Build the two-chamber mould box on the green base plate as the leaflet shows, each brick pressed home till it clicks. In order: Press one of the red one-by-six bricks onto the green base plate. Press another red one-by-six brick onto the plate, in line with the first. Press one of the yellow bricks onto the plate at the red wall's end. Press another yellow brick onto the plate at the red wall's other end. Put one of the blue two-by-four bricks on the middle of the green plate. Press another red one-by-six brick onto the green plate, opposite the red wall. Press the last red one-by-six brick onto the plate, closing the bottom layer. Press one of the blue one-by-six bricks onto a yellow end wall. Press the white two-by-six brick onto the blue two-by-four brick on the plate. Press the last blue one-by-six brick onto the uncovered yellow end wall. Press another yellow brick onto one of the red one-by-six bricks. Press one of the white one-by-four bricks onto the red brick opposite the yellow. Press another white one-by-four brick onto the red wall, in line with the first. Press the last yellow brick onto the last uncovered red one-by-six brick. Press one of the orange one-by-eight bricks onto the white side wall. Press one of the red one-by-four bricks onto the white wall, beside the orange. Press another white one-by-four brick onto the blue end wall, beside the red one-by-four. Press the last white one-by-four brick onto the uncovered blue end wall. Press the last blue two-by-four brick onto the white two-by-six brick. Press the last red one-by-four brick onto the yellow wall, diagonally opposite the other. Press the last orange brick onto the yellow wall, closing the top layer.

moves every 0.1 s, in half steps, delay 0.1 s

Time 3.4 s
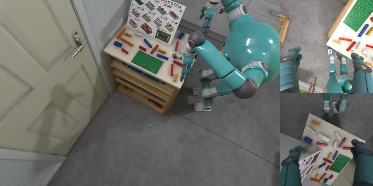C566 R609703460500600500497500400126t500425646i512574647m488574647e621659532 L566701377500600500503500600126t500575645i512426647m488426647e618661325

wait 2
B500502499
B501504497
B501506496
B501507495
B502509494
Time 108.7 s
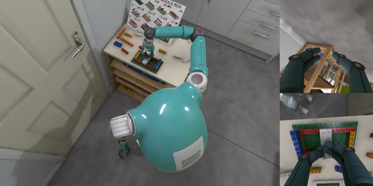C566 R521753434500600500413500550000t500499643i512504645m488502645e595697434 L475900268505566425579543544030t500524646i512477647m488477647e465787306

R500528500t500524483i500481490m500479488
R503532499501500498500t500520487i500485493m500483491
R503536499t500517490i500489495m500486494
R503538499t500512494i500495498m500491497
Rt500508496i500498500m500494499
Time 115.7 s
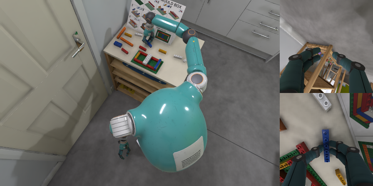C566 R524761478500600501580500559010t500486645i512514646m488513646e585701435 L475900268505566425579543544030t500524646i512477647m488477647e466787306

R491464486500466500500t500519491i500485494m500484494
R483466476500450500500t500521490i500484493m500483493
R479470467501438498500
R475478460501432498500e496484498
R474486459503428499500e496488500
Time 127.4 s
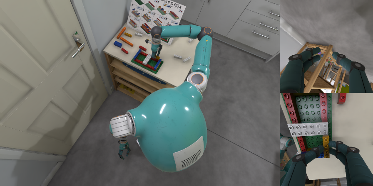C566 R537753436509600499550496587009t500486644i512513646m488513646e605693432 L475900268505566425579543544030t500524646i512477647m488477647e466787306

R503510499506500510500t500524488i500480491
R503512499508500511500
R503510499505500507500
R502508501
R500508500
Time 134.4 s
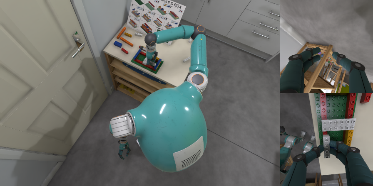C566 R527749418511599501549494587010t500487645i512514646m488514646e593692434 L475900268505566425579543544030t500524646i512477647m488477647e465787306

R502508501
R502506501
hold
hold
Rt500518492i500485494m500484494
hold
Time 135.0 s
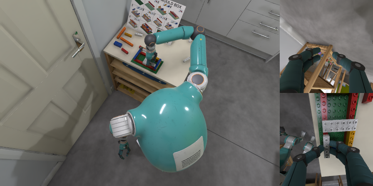C566 R527750419510599501549494587010t500487645i512514646m488513646e593692434 L475900268505566425579543544030t500524646i512477647m488477647e465787306

hold
R499504502498498504500t500517492i500486494m500485494
R499508502497496505500m500486494
R499512502498496504500t500516493i500487495
R499514502
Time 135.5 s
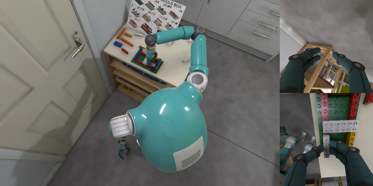C566 R527751419508600500547497588010t500486645i512514646m488513647e595693434 L475900268505566425579543544030t500524646i512477647m488477647e466787306

R497510501
R496504503m500487494
R497504501501500503500i500488495
R500506500504500506500
R503510499506500510500
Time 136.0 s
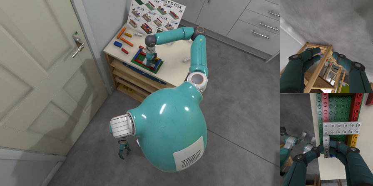C566 R526754419507600500547497588010t500486645i512514646m488513646e596694434 L475900268505566425579543544030t500524646i512477647m488477647e466787306

R504512500507500513500
R503512499i500487494m500486494
R500510500
R500508500
R500508500t500517492
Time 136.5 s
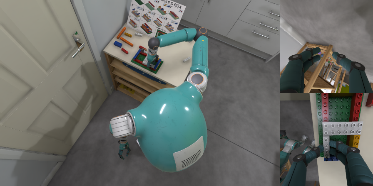C566 R527756419500600504547497588010t500486645i512514646m488513646e599696433 L475900268505566425579543544030t500524646i512477647m488477647e465787306

R500510500t500518492i500486495m500485494
R500514500i500486494
R500518500t500519491i500485494
R500520500
R500520500
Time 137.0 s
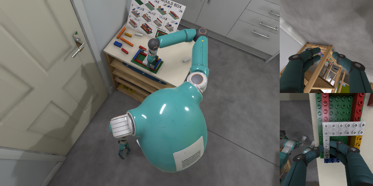C566 R527758419500600504547497588010t500487645i512514646m488513646e599696433 L475900268505567425579543544030t500524646i512477647m488477647e466787306

R500524500t500520490m500484493
Ri500484494m500483493
Rt500521490m500482493
R502522501t500523488i500481492m500480492
Rt500524487i500480492m500479491
R502520501t500519491i500484494m500484494
R502512501t500506497i500495498m500494498
R502504501t500499500i500501500m500501500
R502502501t500498500i500502500m500502500
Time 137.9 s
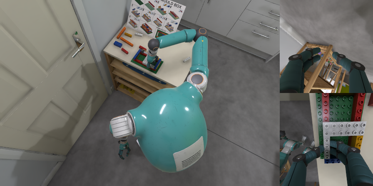C566 R527758419500600504547496588011t500487644i512515646m488514646e599697433 L475900268505566425579543544030t500524646i512477647m488477647e466787306

R500498500t500497500i500503500m500503500
R500486500t500497500i500503500m500504500e501486498
R504474502t500496500i500504500m500504500
R516466513500496500500t500495500m500504500
R534464526500490500500t500496501i500502501
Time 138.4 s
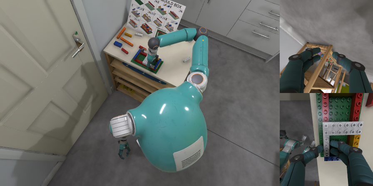C566 R527754419500600504547497588020t500482644i512519646m488519646e601693433 L475900268505566425579543544030t500524646i512477647m488477647e466787306

R559474546500482500500t500497501
R581488562500476500500t500498501i500501501
R591498569500470500500
R592502570498464499500
R592504570498460499500
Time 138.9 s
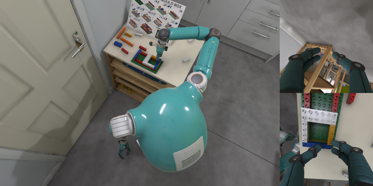C566 R546750434499600503527497596026t500478645i512521647m488521646e623691424 L475900268505566425579543544030t500524646i512477647m488477647e466787306

R590504571500458500500
R589502568500458500500
R589502568500456500500
R587504567501456498500
R587504567501454498500
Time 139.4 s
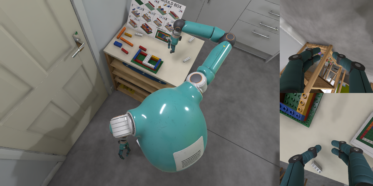C566 R568750451498600502492498600026t500478645i512521647m488521646e635689416 L475900268505566425579543544030t500524646i512477647m488477647e466787306

R587504567501454498500
R589504568501456498500
R588504570501458498500
R590502571501460498500e497498501
R589504568501464498500
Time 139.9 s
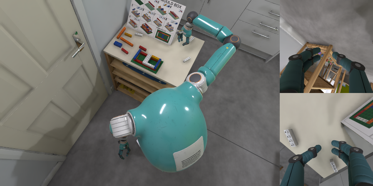C566 R595751471499600500450499587026t500478645i512521647m488521646e639688412 L475900268505566425579543544030t500524646i512477647m488477647e466787306

R583506565501468498500
R573512555501474498500
R558514545501482498500
R539518529501490498500
R521520515501494498500
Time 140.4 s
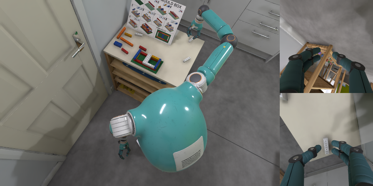C566 R613753485500600500432500574026t500478645i512521647m488521646e636691415 L475900268505566425579543544030t500524646i512477647m488477647e465787306

R510516507
R501510503500498500500
R499506502
R500504500
hold
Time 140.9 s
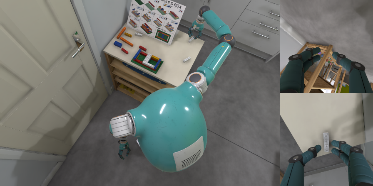C566 R616757488500600500430500571026t500478645i512521647m488521646e635693416 L475900268505566425579543544030t500524646i512477647m488477647e465787306

hold
R500500500
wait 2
R499504497
R497512496
R497522496
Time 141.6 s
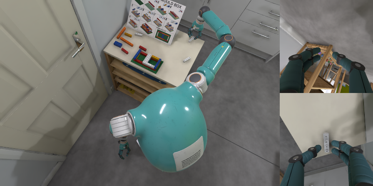C566 R616758487500600500430500571026t500478645i512521647m488521646e636693416 L475900268505566425579543544030t500524646i512477647m488477647e465787306

R498526499t500504500i500495500m500497501
R500522500t500505500i500494500m500496501
R500516500
Rt500505500i500494500m500494500
R500502500t500502500i500499499m500497499
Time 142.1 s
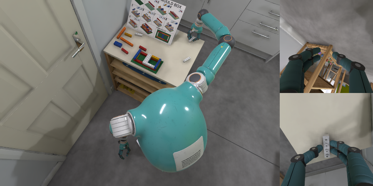C566 R616763487500600500430500571016t500483645i512515647m488517647e635694416 L475900268505566425579543544030t500524646i512477647m488477647e465787306

Rt500508497i500493497m500493497
R500498500t500518492i500485494m500486494
R500488500t500526486i500479491m500480491
R498472499500498500500t500527485i500478490m500479491
R492454494502492501500
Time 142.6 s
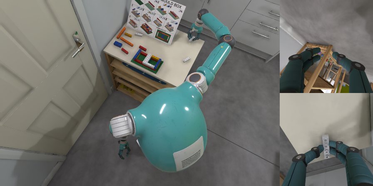C566 R616762487500600500430500571010t500486644i512513646m488513646e636694416 L475900268505566425579543544030t500524646i512477647m488477647e465787306

R480444485500484500500t500525486
R457444469499476502500t500524487i500479491
R436452454499470502500m500480491
R424468443499464502500
R417484437499458502500
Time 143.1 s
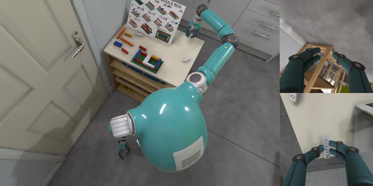C566 R603748477499600500415499552010t500487644i512513646m488513646e639688412 L475900268505566425579543544030t500524646i512477647m488477647e465787306

R415494438499456502500t500523488i500480491m500481492
R414498440496454503500
R416500441496452503500e488496510
R415500443496452503500
R415500447497452501500
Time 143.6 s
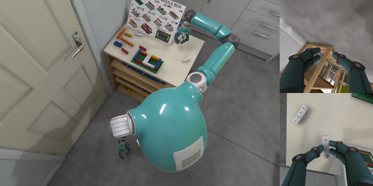C566 R579747461498600497401498511010t500487644i512513646m488513646e637688414 L475900268505566425579543544030t500524646i512477647m488477647e466787306

R414502449497450501500t500522488i500481491m500482492
R412500453496450503500
R411500454496450503500
R407500457497450501500e441512540
R406500459497450501500e433508540
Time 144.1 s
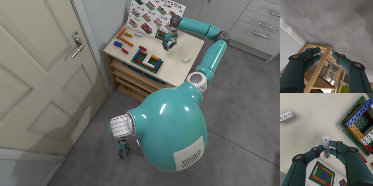C566 R555747448499600494407497464010t500487644i512513646m488513646e624691423 L475900268505566425579543544030t500524646i512477647m488477647e466787306

R405500462497452501500
R404500464497454501500
R401500465497456501500
R398500466497458501500
R398500466498460499500e397506521
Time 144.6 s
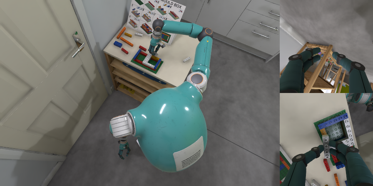C566 R532747439502600492427496431010t500487644i512513646m488513646e606694432 L475900268505566425579543544030t500524646i512477647m488477647e465787306

R402500468498466499500
R415502472500474500500
R432504479500480500500
R452504484500486500500
R470506489499492502500
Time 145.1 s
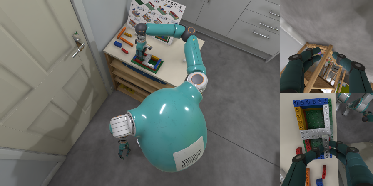C566 R508748431505600492449495414010t500487644i512513646m488513646e579697435 L475900268505566425579543544030t500524646i512477647m488477647e466787306

R485510494
R496512500
hold
R500504500
R500502500
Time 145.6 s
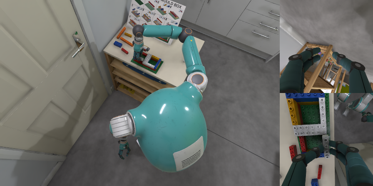C566 R506750431505600491450495413010t500487644i512513646m488513646e577698434 L475900268505566425579543544030t500524646i512477647m488477647e466787306

hold
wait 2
R500500500501500498500
hold
R500500500
hold
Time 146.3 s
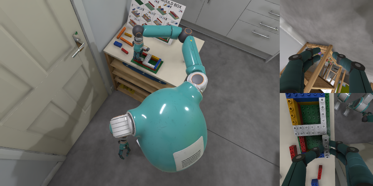C566 R506750431505600492450495413010t500487644i512513646m488513646e577698434 L475900268505566425579543544030t500524646i512477647m488477647e466787306

hold
R501502503499502497500
R502504505498506495500
R501506503
R500506500501502498500
R500510500501500498500
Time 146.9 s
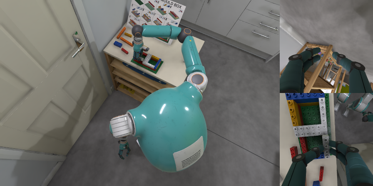C566 R506751431508599491448496415010t500487644i512513646m488513646e576699434 L475900268505566425579543544030t500524646i512477647m488477647e466787306

R500514500
R499510502
R496504503
R496504503501500503500
R500506500504500506500
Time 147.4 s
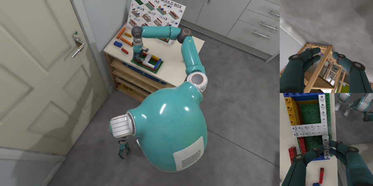C566 R506753432508599491448497415010t500487644i512513646m488513646e575700434 L475900268505566425579543544030t500524646i512477647m488477647e466787306

R503510499506500510500
R503512499507500513500
R503512499e520498501
R502508501
R500508500
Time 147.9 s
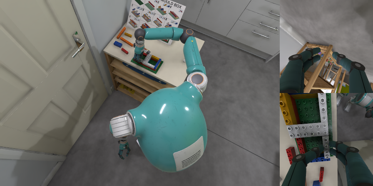C566 R506756432500600495448496415010t500487644i512513646m488513646e580700435 L475900268505566425579543544030t500524646i512477647m488477647e466787306

R500508500
R500510500
R500514500
R500516500
R500520500i500479490m500481492
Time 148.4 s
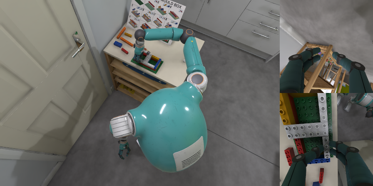C566 R506758432500600495448496415009t500487644i512513646m488513646e580701435 L475900268505566425579543544030t500524646i512477647m488477647e466787306

R500520500t500523488
R500522500
R500522500t500526486i500479490m500479490
hold
Ri500478490
Rt500527485
R500520500t500521490i500483493m500483493
R500512500t500507497i500494498m500494498
R500504500t500499500i500501500m500501500
R500502500t500498500i500502500m500502500
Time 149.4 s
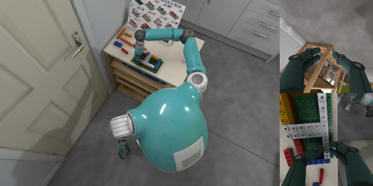C566 R506758432500600495448496415011t500486644i512513646m488514646e580701435 L475900268505566425579543544030t500524646i512477647m488477647e466787306

R500500500t500497500i500503500m500503500
R500490500t500497500i500503500m500503500
R501478498t500497500i500504500m500503500
R506462501t500497500i500505500m500504500
R516452504502498501500t500497501m500503501
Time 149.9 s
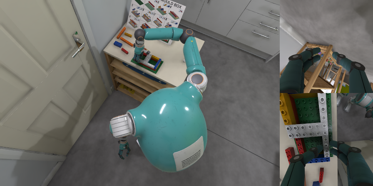C566 R506755431501600495448496415019t500481644i512518646m488518646e580699435 L475900268505566425579543544030t500524646i512477647m488477647e466787306

R542452510504494500500t500497501m500503501
R567460514504492500500i500502501
R575472516504492500500t500498501e575478494
R571484516504494500500e570482491
R554490512502496501500
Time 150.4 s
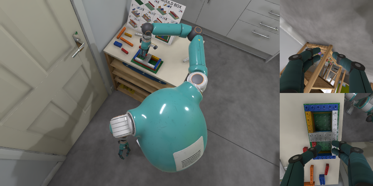C566 R521744435500600499453499412026t500478645i512522647m488521647e596693434 L475900268505566425579543544030t500524646i512477647m488477647e466787306

R540494509500498500500
R522498505
hold
hold
hold
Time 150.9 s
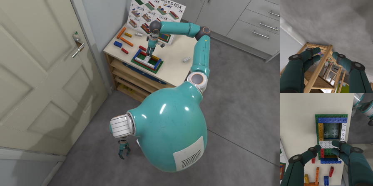C566 R528743436500600500454500411027t500477646i512522647m488521647e602693432 L475900268505566425579543544030t500524646i512477647m488477647e466787306

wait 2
B503503500
B507508500
B513514500
B518520501
B523525501
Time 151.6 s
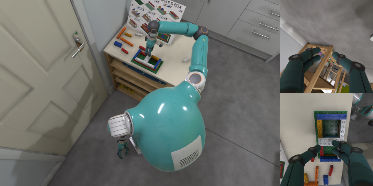C566 R523743438500600500454500411027t500477646i512522647m488521647e594693434 L469900270505566425579543544030t500524646i512477647m488477647e459787308

B526529501
B529531500
B531534500
B533535501
B533536501
